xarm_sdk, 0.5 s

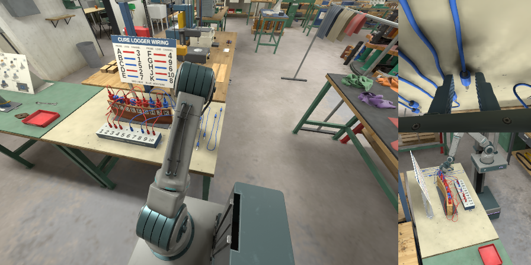R 130 -582 18, 1 -64 -77, 100 1 0, 28. Base. Head -77 47. Camera -59 72 680, 15 -66 -73, -97 -22 0
arm.set_servo_cartesian([130.4, -581.6, 17.7, 179.7, 39.9, 90.3])
arm.set_gripper_position(217)
base.move(0.0, 0.0, 0.0)
head.move(-77.0, 47.0)

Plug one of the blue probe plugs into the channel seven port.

arm.set_servo_cartesian([130.3, -581.8, 17.2, 179.7, 39.9, 90.8])
arm.set_gripper_position(1)
base.move(-0.2, -0.1, 0.0)
